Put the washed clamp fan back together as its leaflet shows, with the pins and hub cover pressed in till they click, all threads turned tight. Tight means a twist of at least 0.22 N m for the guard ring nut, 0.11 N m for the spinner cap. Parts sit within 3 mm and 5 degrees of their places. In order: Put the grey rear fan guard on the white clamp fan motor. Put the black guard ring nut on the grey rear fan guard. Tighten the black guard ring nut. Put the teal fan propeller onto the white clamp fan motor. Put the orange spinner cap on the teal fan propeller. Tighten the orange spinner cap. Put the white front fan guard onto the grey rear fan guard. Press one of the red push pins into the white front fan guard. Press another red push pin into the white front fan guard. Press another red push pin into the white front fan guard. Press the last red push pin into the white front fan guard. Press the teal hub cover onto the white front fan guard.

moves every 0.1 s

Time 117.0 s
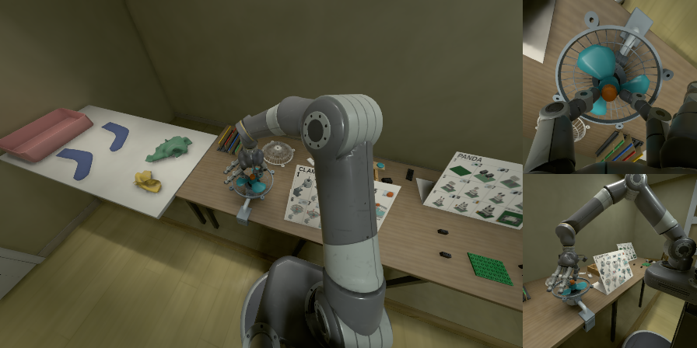C553 R488673379500600500404500473033t500471676i530625657m500527678r470625656e532548310

R501500500500447500500t500505500m500494500
R501500500500447500500
R500500500500476500500t500505500
R500500500500521500500t500503499i500499501m500494498r500498502
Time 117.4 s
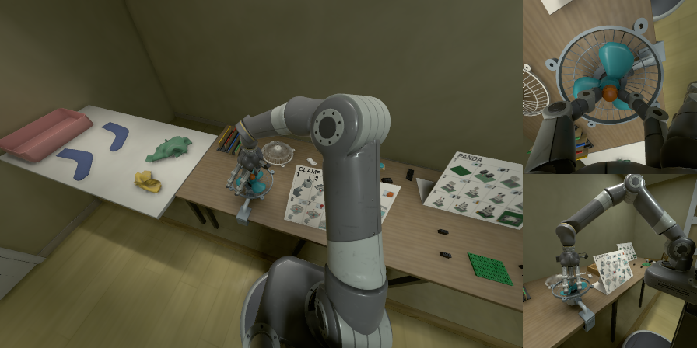C553 R488673379500600500428500431025t500475676i530625657m500523679r470625656e537550313

R500500500500547500500t500508497i500494505m500486495r500494506
R499500500500554500500t500512495i500493506m500480491r500493506
R500499500500555500500t500511496i500493506m500483493r500492507
R500499500500554500500t500511496i500492506m500483494r500491507
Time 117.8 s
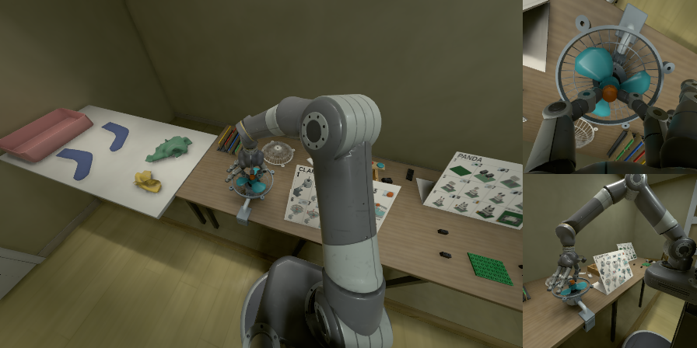C553 R488673379500600500400500506022t500476675i530618663m500521678r470616665e532548310

R500499500500554500500t500513496i500492506m500481493r500493505
R500499500500554500500i500492506m500480493r500494504
R499499500500553500500i500492505r500496503
R499499500500553500500i500492505m500481493r500495503
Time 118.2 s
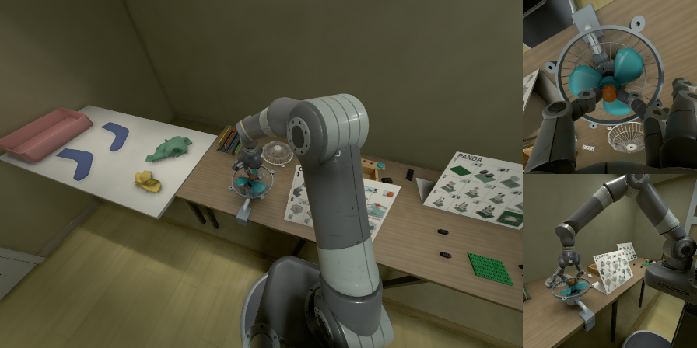C553 R488673379500600500438500578021t500475676i530608670m500520678r470609669e525547308

R500499499500554500500t500512496i500493504m500483494e482498491
R500499499500554500500t500511496i500493504m500485494r500498501
R499499500500553500500t500510497i500494503m500486495r500497501
R499499500500553500500t500509497i500495502m500487495r500497502
